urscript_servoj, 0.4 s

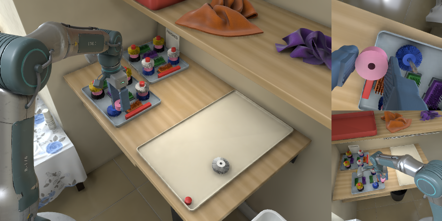R joints -35 23 97 0 60 33, 478 306 107, 0 -1 -100, -4 100 -1, 41. Torso joints 25. Base. Camera 155 -412 816, 43 57 -70, 79 -61 -1
servoj([-0.6035, 0.4044, 1.6877, -0.0081, 1.0510, 0.5676])
rq_move(140)
set_torso([0.025])
set_base([0.000, 0.000, 0.0000])

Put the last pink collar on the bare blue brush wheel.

servoj([-0.6949, 0.4969, 1.5339, -0.0014, 1.1076, 0.6638])
rq_move(168)
set_base([0.000, 0.000, 0.0001])
